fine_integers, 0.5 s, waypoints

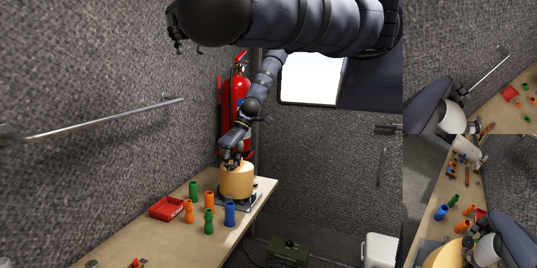R 456 16 914, 0 0 -100, 27 96 0, 10, tips 14 30 124, 15 66 125, 7 44 63, -10 42 57, -22 41 51. L 427 281 1314, 0 0 -100, -100 0 0, 29, tips 15 -17 125, 15 -77 126, 6 -44 74, -10 -40 66, -21 -39 60. Base. Camera -20 852 1305, 57 -78 -27, -81 -58 -2
45571,1594,91357,-4233,-31086,-42,1025,1373,2964,12393,1486,6561,12534,673,4418,6340,-963,4169,5673,-2157,4110,5130,42700,28097,131378,22211,-22206,-20,2882,1515,-1665,12458,1499,-7735,12560,621,-4360,7412,-981,-3997,6611,-2136,-3903,5962,0,0,0

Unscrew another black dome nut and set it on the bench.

45647,1703,91475,-8138,-30339,-4,1668,1475,2568,12426,1500,6979,12532,673,4418,6440,-963,4169,5773,-2122,4114,5115,42652,28125,131403,22207,-22208,-6,2904,1464,-1649,12497,1456,-7716,12571,616,-4434,7425,-984,-4000,6621,-2067,-3905,5965,-6,-2,0
